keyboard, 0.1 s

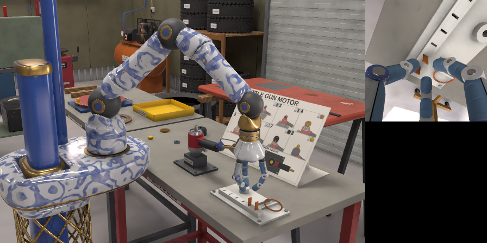R 201 546 1104, 3 100 -1, 81 -2 59, 24, tips 0 -20 147, 17 10 147, -17 10 147. Base. Camera 637, 0 30 95, 100 0 0

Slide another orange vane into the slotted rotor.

> f6 s2 e1
